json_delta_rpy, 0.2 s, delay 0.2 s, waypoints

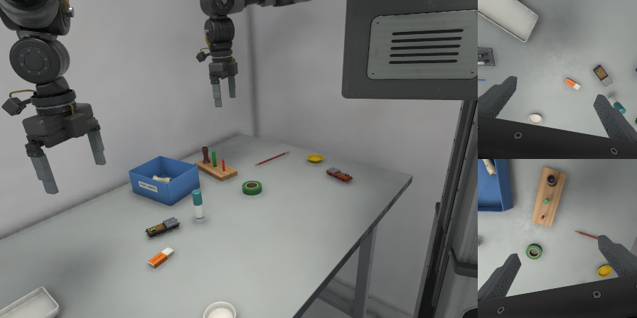R 534 -347 265, -1 0 -100, 0 -100 0, 110. L 610 211 262, -1 0 -100, 0 -100 0, 110. Base. Camera 109 615 515, 35 -84 -41, -93 -35 -7

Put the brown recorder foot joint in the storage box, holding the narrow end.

{"right": {"position": {"x": -4.5, "y": -1.0, "z": 2.2}, "rotation": {"roll": 0.1, "pitch": -0.3, "yaw": 0.0}}, "left": {"position": {"x": -4.2, "y": -0.9, "z": 2.6}, "rotation": {"roll": 0.1, "pitch": -0.3, "yaw": 0.0}}, "base": {"forward": 2.5, "left": 0.0, "turn_left": 0.0}}
